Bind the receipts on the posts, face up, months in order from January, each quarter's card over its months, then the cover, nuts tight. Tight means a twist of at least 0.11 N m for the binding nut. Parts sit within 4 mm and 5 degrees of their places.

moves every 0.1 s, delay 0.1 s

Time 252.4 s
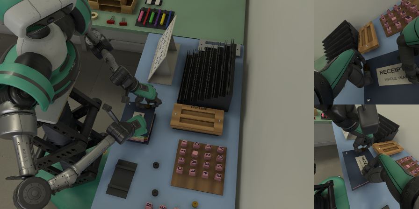C552 R478776436477591534582500557000t516543624i523550625m505544621r490543556l478542551e414721343 L493780464500600500400500492013t518474606i517433607m507457573r490460564l478461558e438759538

hold
Lt499500500m500500501l501500501
hold
L501501500t500499500i500501500r500500501
Lt500495500i500505500
hold
Lt500500501i501505500
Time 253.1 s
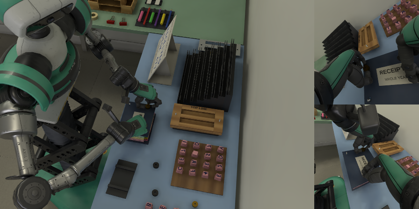C552 R478776436477591534582500557000t516543624i524550625m505544621r490543556l478542551e414721343 L493780464500600500400500493010t517472606i518436608m507457574r490460566l479461559e438759538

Lt500502500i501505500
Lt500501500i500501500
Lt501493497i501505497m500500499r500499498l500500499
Lt501487495i502509495m500500497r500500497l500500497
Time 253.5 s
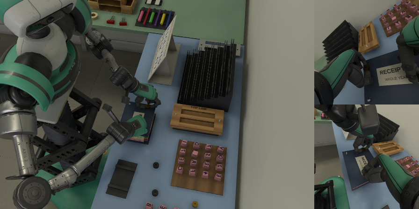C552 R478776436476591534582500557000t516543624i524550625m505544621r490543556l478542551e414721343 L493780464500600500400500493009t517473607i518439608m507457574r490460566l479461559e438759538

Lt501484493i502513493r500500497
L501500499500503500500m500500497r500500497l501500497
L501500500500508500500t502484492i503515492m500500497r500500497
L502500500500511500500m500500497r500500497l501499498
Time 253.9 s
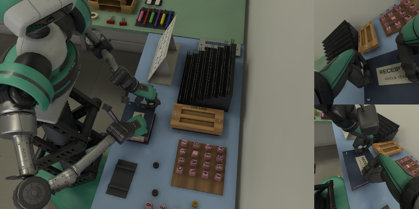C552 R478776436477591534582500557000t516543624i524550625m505544621r490543556l478542551e414721343 L493780464500600500400500495007t517470607i518439608m507457570r490460562l479460556e438758539

L502500500500512500500m500500497r500500497l500500498
L502500499500512500500e505493514
L502500499500512500500m500500497r500499497l500500498
L501500499500513500500
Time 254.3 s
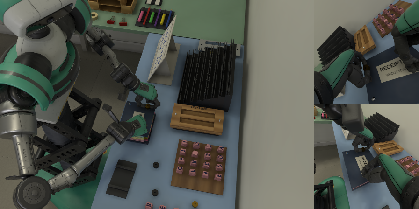C552 R478776436477591534582500557000t516543624i524550625m505544621r490543556l478542551e414721343 L493780464500600501401500512006t518469607i519439608m507457567r490460559l479460554e439755545

L501500499500513501500m500500497l500499498
L501500499500512501500
L501500499500512501500m500499498r499499499l500499499
L501500499500512500500
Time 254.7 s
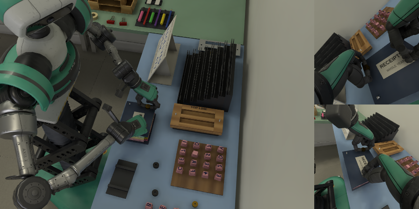C552 R478776436477591534582500557000t516543624i524550625m505544621r490543556l478542551e414721343 L493780464500600501404500530006t518469607i519439608m507457564r491459557l479459552e440753550

L501500499500512500500
L501500499500512501500m500499500r500498499
L501500499500512501500
L501500499500512501500
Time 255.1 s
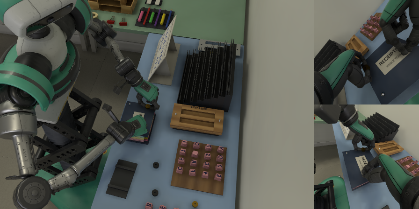C552 R478776436477591534582500557000t516543624i524550625m505544621r490543556l478542551e414721343 L494780464500600500411500546007t518469607i519439608m507455563r490457556l478459551e442750554

L501500500500512500500
L501500500500512500500
L501500500500512501500
L501500500500509501500
